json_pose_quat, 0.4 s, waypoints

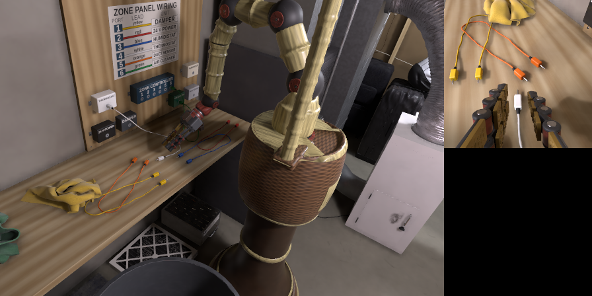R 522 148 934, 24 76 -60, 96 -29 1, 28. Base. Camera -228 1006 1738, 39 -72 -58, -83 -55 12
{"arm": {"position": [0.522, 0.148, 0.934], "rotation": [0.264, -0.718, -0.534, -0.360], "gripper": 0.028}, "base": [0.000, 0.000, 0.000]}

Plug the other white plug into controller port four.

{"arm": {"position": [0.529, 0.169, 0.895]}}
